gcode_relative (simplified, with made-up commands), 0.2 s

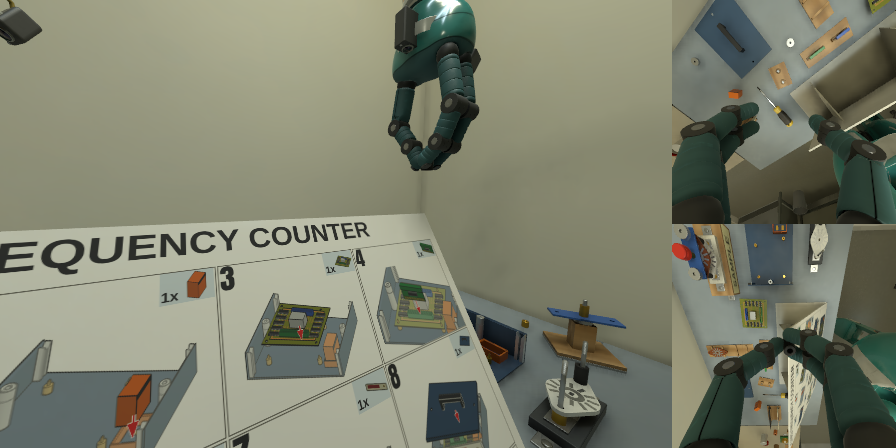R 418 -201 332, 1 0 -100, -97 -24 -1, 0, tips 0 -8 145, 12 7 146, -12 10 147. L 421 212 317, 0 1 -100, -50 -87 -1, 55, tips 0 37 145, 12 -36 147, -12 -36 147. Base. Camera 196 -27 280, 95 -29 -11, -29 -96 0

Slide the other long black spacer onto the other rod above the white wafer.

T2 G91 G1 X0.0 Y0.0 Z0.0 A0.0 B0.0 C0.0 S55.7
M100 (base) -3.8 6.4 -5.7
